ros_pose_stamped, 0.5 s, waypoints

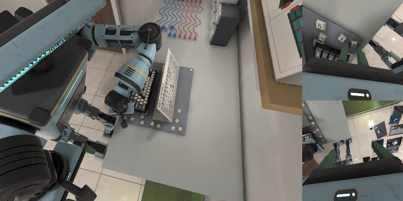R 344 -262 335, 0 0 -100, 0 -100 0, 110. L 315 37 28, -3 13 -99, -96 -27 0, 26. Base. Camera 530 -233 770, -12 46 -88, 97 24 -1
right_pose: {position: {x: 0.3437, y: -0.2618, z: 0.3350}, orientation: {x: 1.000, y: 0.000, z: 0.001, w: 0.000}}
right_gripper: {position: 0.1100}
left_pose: {position: {x: 0.3150, y: 0.0368, z: 0.0282}, orientation: {x: -0.796, y: 0.601, z: 0.053, w: 0.042}}
left_gripper: {position: 0.0260}
base: {forward: 0.0000, left: 0.0000, turn_left: 0.000}

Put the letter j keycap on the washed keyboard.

right_pose: {position: {x: 0.3437, y: -0.2618, z: 0.3348}, orientation: {x: 1.000, y: 0.000, z: 0.001, w: 0.000}}
left_pose: {position: {x: 0.3149, y: 0.0371, z: 0.0282}, orientation: {x: -0.796, y: 0.601, z: 0.053, w: 0.042}}
left_gripper: {position: 0.0090}
